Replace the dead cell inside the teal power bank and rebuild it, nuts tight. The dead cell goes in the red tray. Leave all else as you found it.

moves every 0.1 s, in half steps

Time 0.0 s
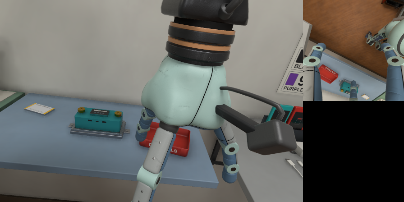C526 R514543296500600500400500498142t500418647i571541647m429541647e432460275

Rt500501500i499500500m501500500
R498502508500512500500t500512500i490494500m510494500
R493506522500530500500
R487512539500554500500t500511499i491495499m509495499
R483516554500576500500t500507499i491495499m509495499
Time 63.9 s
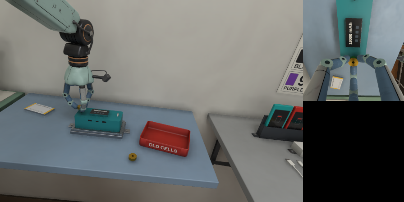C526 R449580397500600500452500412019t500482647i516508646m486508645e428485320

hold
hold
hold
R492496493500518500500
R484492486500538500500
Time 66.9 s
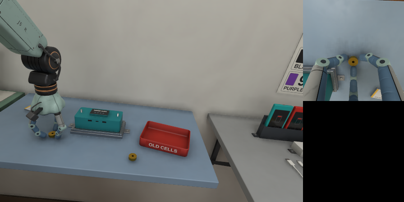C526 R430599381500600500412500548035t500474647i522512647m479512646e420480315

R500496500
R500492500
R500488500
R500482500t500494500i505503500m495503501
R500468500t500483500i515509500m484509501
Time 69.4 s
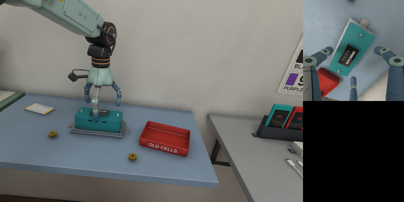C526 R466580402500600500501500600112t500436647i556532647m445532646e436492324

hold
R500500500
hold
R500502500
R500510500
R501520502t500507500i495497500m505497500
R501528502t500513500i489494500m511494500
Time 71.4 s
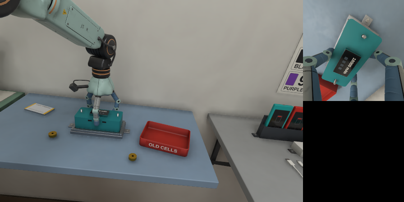C526 R466589402500600500501500600085t500441646i540524646m461524646e437495326

R501494502
R499488503t500516500i495488499m505487499
R501484502
R500478500
R500470500
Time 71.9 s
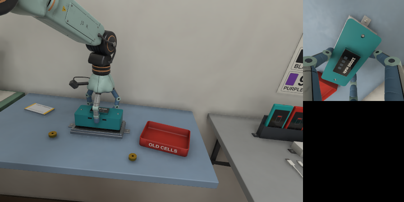C526 R466587402500600500501500600085t500440646i540523647m460523647e436494326

R500464500
R500458500
R500454500
R501454497
R500466479
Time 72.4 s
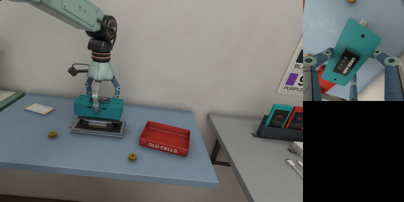C526 R466575402500600500501500600085t500440646i540523647m460523647e436491323

R500478457
R499488430
R498496411
R497506404
R498520411
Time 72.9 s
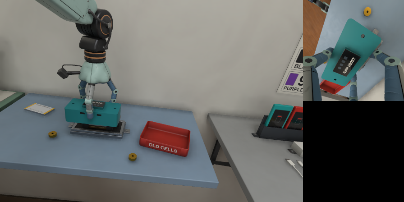C526 R465572383500600501501499600085t500440646i540523647m460523647e432477309

R499548435
R501572463
R499570485
R498552496
R500536500
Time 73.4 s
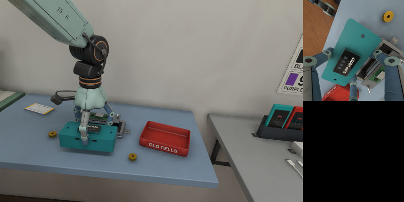C526 R465588373500600500501500600085t500440646i540523647m460523647e433476309

R500530500
R500524500
R500520500
R500512500
R500508500t500513500i495494499m505493499
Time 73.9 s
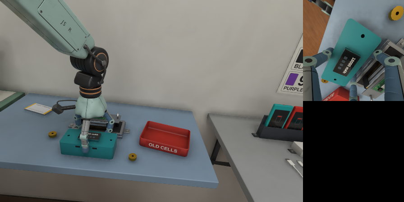C526 R465594373500600500501500600085t500440646i540523647m460523647e434479312

R500502500t500504500i499497500m501497500
Rt500499500i501500500m499500500
R500498500t500497500i503501500m497501500
Rt500495500i505502500m495502500
R500498500t500490500i518509500m482510500
Rt500492500i515508500m485509500
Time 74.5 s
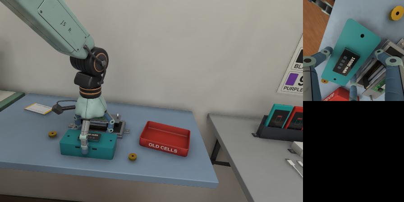C526 R465594373500600500501500600093t500435646i543525647m457525647e434479311

Rt500499500i510506499m490506499
Rt500506500
hold
R500496500
R500494500
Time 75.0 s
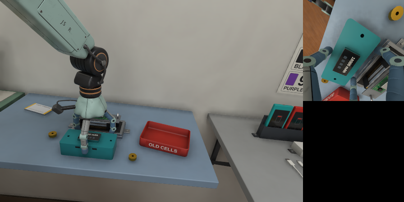C526 R465594373500600500501500600113t500435646i556532646m444532646e434479311

R500488500
R500482500
R500474500
R501468502t500507500i494496500m506497500
R501454506t500513500i488493500m511494500
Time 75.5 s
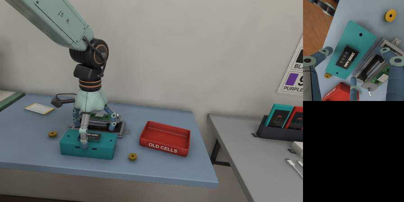C526 R465589373500600500501500600113t500436646i556532646m444532646e433476309

R500444518m511493500
R500456552i495497500m509494500
R502472589t500504500i495497500m505497500
R502492603t500503500
R500504595t500495500i496498500m504498500
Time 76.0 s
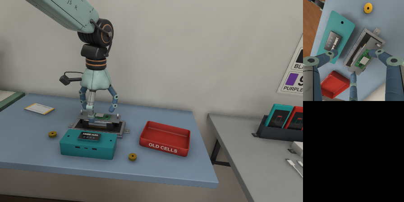C526 R466578390500600499501501600084t500450646i543525646m457524646e434483316

R500518568t500502500i491495499m509495499
R501528545503500501500i497499500m503499500
R501530522t500510500i493496500m506497500
R501524506t500502500i504502501m496503501
R500512500
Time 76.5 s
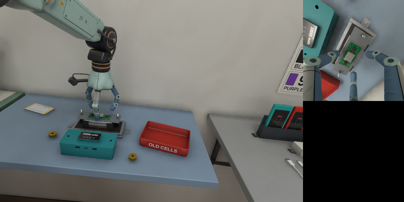C526 R466584401500600500501500600071t500454646i537521646m463521646e436492324

R500504500
hold
hold
R500506500m499500500
R500512500t500506500i495497500m505497500
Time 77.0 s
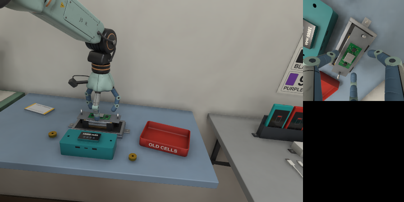C526 R466585401500600500501500600079t500452646i541524647m459524647e436492325

R500514500t500512500i490494500m510494500
R500510500t500512500i490494500m510494500
R500506500t500512500i489494500m510494500
R500504500t500502500i497498499m503498499
Rt500505499i493496498m508495498
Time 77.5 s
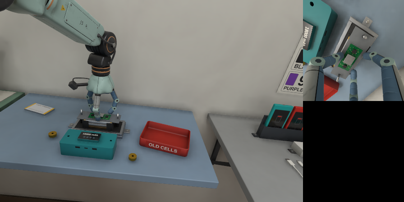C526 R466587401500600500501500600055t500464647i530518647m470518647e436493325

R500504500t500506499i493496498
Ri493495498m507495498
Rt500508498i494495498m506495498
Ri494494498m507494498
Rt500509498i494494498m507493498
hold
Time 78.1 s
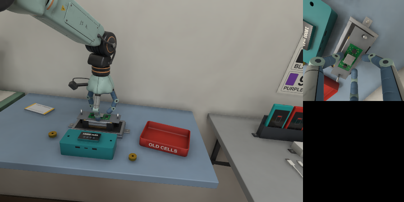C526 R466587401500600500501500600048t500464646i524518645m475518646e436493325

R500498500
R500494500
R500488500
R500484500
R500478500
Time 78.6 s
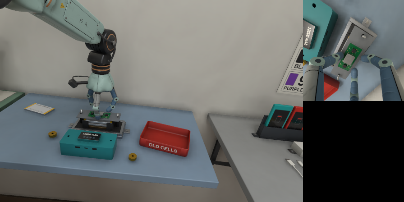C526 R466585401500600500501500600047t500463647i522517645m476517646e436492325

R500472500
R500464500
R501460497
R499470478
R500486453
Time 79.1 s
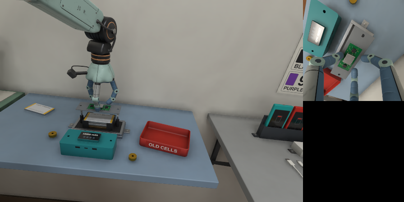C526 R466577399500600500501500600046t500463647i522517645m476517646e435488321

R500496428
R498504411
R499510408
R500514419498502501500
R499520439
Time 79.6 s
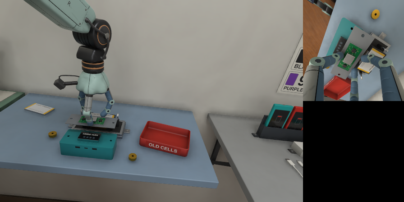C526 R465578377500600501501499600046t500463647i522517645m476517646e432475308

R498526458
R499524480
R499520494
R500512500
hold
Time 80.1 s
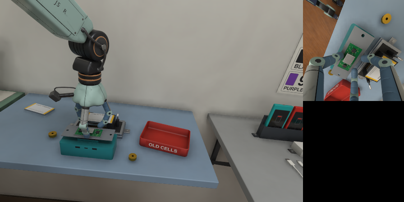C526 R465584372499600500502500600046t500463647i522517645m476517646e432474306

R500500500
hold
hold
R501506502496500500500
R503512501492500502500
R501512502494502501500
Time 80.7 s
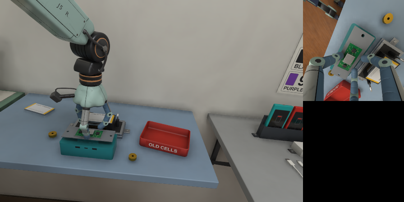C526 R465585372499600498502502600046t500463647i522517645m476517646e433476308

R501508502
R500504500500500500500
R500504500t500510497m505494497
R500502500t500505498i502497500m499497499
R500498500t500496499i512503501m490503500
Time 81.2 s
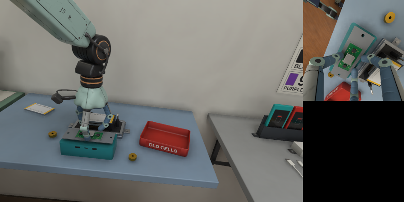C526 R466586372499600496502504600046t500463647i522517645m477517645e433477309

R500496500t500489500i518507502m483506501
R500494500t500488500i519508501m482507501
Ri511505501m489505501
Rt500497500i505502500
hold
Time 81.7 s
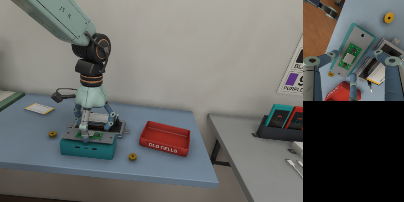C526 R466586372499600496502504600080t500452646i541524647m459524647e433476309

hold
R500498500
R500496500
R500490500
R500484500500498500500t500504500i496498500m503498500
R500466504497492499500i495497499m505497499
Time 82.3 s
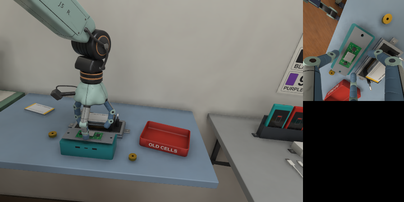C526 R466583372499600496501504600077t500453646i540523647m460523647e433476308

R499452512493482499500i497498500m503498500
R499458523483462498500t500503500i496498500m504498500
R500476534475446495500t500501500i500500501m500500501
R499490541473438492500m500501500
R498498539474436489500i501501500m499501500
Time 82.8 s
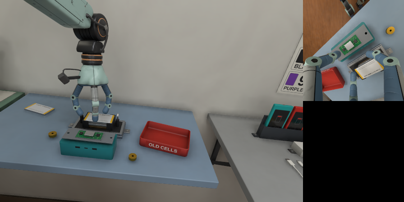C526 R466575378507598481465521591071t500456646i538522647m463521647e432481315

R497500538475436486500
R497502538477436483500
R496502536481436481500
R495502534483436477500
R495502534487436475500
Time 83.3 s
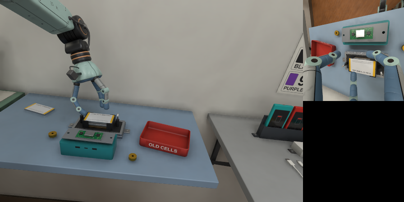C526 R466574388537589474426546550072t500456646i538522647m462522647e426489324

R495504534489436474500
R496508531491440475500
R497516529497448477500
R498526522499458480500
R498534513500470487500
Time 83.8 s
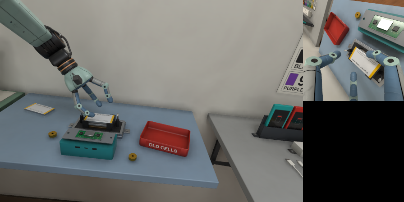C526 R466578397565576495424565506072t500456646i538522647m462522647e419488324

R499532507499484494500
R501526502
R502516499
hold
hold
R500504500
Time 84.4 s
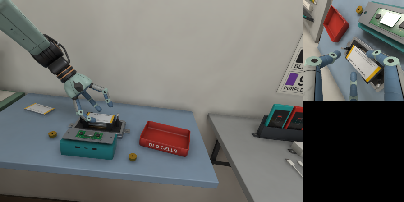C526 R466583398567574499426567500072t500456646i538522647m462522647e418490325

R500508500t500506500i495497500m505497500
R500510500t500512500i490494500m510494500
R500510500502500499500t500512500i490494500m510494500
Rt500502499i497498499m503498499
R500504500t500504499i493496498m507496498
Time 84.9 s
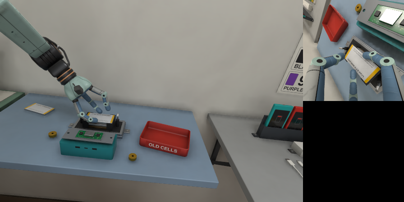C526 R466585398567574500426567501053t500467646i531517647m469517647e418490326

Rt500507498i489494496m512494496
Rt500509498i487494496m513494496
R500504500
Ri487496497
hold
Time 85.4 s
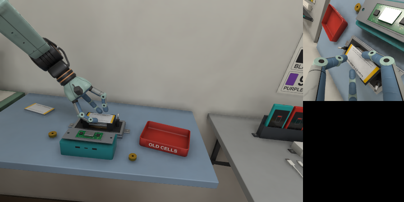C526 R466586398567574500426567501046t500475644i531514646m469514646e418491326

Rm513497497
hold
R503502501
hold
R500498500499500503500
R500496500500500504500
R500492500500500504500
R500488500
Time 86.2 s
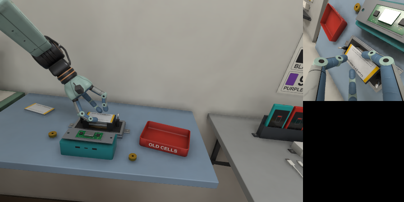C526 R466585398565576499424565501045t500475644i531513646m469513646e419490326

R498484501
R498482501
R500488500
hold
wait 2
R500498500
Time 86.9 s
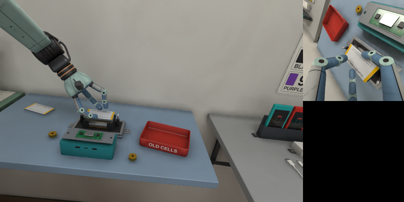C526 R466582398565576499424565501045t500475644i531513646m469513646e419489325

R500496500
R500492500
R500490504
R499490528
R499490557
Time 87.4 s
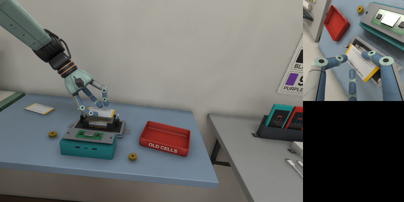C526 R466580399565576499424565501045t500475644i531513646m469513646e419490325

R499496589
R501504608
R502524603
R502542585
R501552549
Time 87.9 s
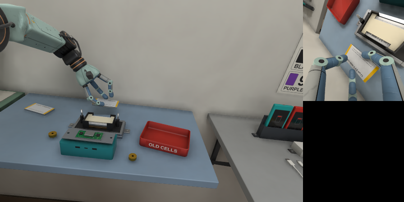C526 R466584425564576498424564501045t500475644i531513646m469513646e419517341

R500554521
R499542507
R498530501
R500514500
hold
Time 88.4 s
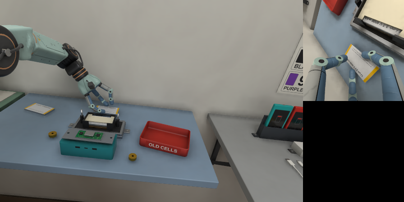C526 R466594428565576499424565501045t500475644i531513646m469513646e419525344

hold
hold
R502506499499500498500
R502512499
R502512499
R500508500
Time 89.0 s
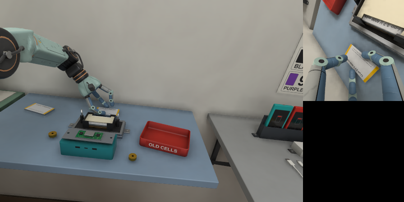C526 R466596428565576499424565500045t500475644i531513646m469513646e419526344

R500504500
R500502500m512497496
R500500500t500496501i492499498m508499498
R500498500t500489502i499503499m501503499
R500496500t500485502i504506500m495506500
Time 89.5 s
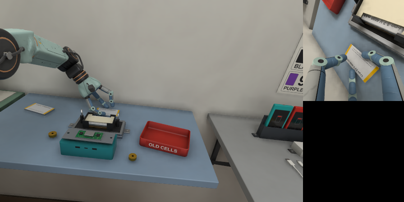C526 R466597428565576499424565501048t500471645i531514646m469514646e419527345

R500494500i505507500m495507500
Ri505506501m495506501
Ri503503500m498503500
Ri501501500m499501500
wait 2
R500496500
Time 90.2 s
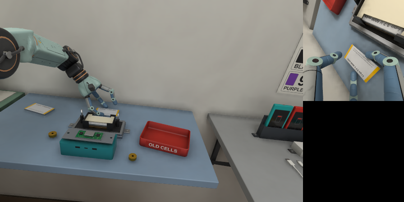C526 R466596428565576499424565501066t500460646i536521647m464521646e419526344

R500488500t500496500i502501500m498501500
R500470500
R500452496i502501500m498501500
R499436478
R501434454
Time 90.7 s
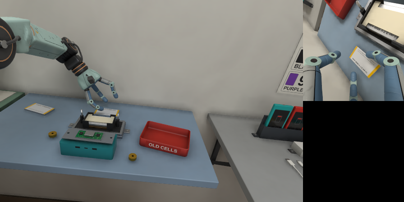C526 R466588427565576499424565500071t500456646i537522646m463521646e419518342

R501454429499500498500
R501480411
R499498403
R500504405499502498500
R499514430
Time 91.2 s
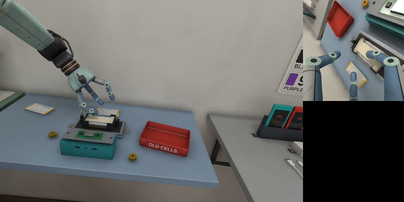C526 R466580403567574500426567501071t500456646i537522646m462522646e418492327

R499522460
R501524484
R501518497500500500500
R500514500
R500508500
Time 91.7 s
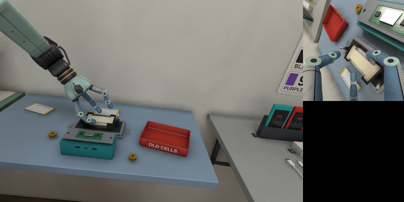C526 R466585398567574499426567501071t500456646i537522646m462522646e418490326

R500504500
hold
hold
R500506500
R502512499t500505500i495497500m505497500
